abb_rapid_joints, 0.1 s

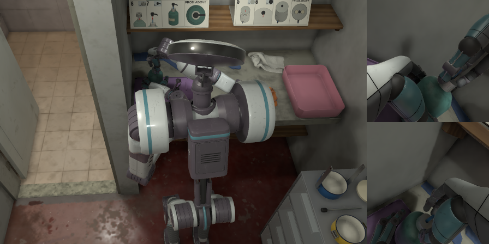R joints 68 14 -55 102 22 -89 43, 717 110 152, 0 -1 -100, 96 27 0, 42, tips 22 26 153, 33 89 154, 9 89 154. L joints 26 7 -33 104 -62 -75 150, 708 110 71, 95 -5 -31, -5 -100 0, 107, tips 21 5 154, 30 -122 155, 6 -121 155. Torso joints 491. Base. Camera -676 232 1480, 59 -13 -80, -16 -99 4
T_ROB_R: MoveAbsJ [68.5,14.4,-54.7,102.2,22.4,-88.8,43.4], vmax, fine, tool0;
T_ROB_R: g_MoveTo 42.2;
T_ROB_R: Set_thumb [21.6,26.3,153.4];
T_ROB_R: Set_index [33.3,89.4,154.4];
T_ROB_R: Set_middle [8.5,88.6,154.3];
T_ROB_L: MoveAbsJ [26.0,6.7,-32.8,104.4,-62.3,-75.1,149.6], vmax, fine, tool0;
T_ROB_L: g_MoveTo 106.6;
T_ROB_L: Set_thumb [21.3,5.4,153.7];
T_ROB_L: Set_index [29.8,-121.9,155.0];
T_ROB_L: Set_middle [5.7,-121.2,154.5];
Set_torso [491.0];
Set_base [0.0,0.0,0.0];

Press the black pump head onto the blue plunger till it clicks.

T_ROB_R: MoveAbsJ [70.0,13.9,-53.8,103.0,23.6,-91.1,43.3], vmax, fine, tool0;
T_ROB_R: g_MoveTo 37.2;
T_ROB_R: Set_thumb [21.6,30.3,153.3];
T_ROB_R: Set_index [33.3,86.4,154.4];
T_ROB_R: Set_middle [9.5,85.1,154.3];
T_ROB_L: MoveAbsJ [24.3,7.6,-33.6,107.3,-62.5,-76.4,149.0], vmax, fine, tool0;
T_ROB_L: g_MoveTo 106.2;
T_ROB_L: Set_thumb [21.4,5.7,153.7];
T_ROB_L: Set_index [29.7,-121.8,155.0];
T_ROB_L: Set_middle [5.8,-121.0,154.5];
Set_base [0.0,0.1,0.0];
